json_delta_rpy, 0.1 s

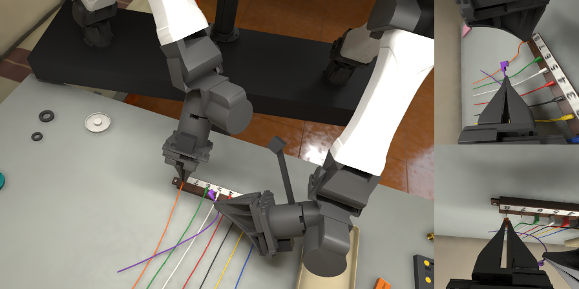R 383 -33 42, 61 -12 -79, 19 98 0, 4. L 449 40 78, 4 -84 -54, -73 34 -59, 0. Camera 675 -2 601, -56 4 -83, -10 99 11

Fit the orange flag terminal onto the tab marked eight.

{"right": {"position": {"x": -0.4, "y": -0.4, "z": -1.5}, "rotation": {"roll": -0.2, "pitch": 0.1, "yaw": 0.0}, "grip": 0.00}}
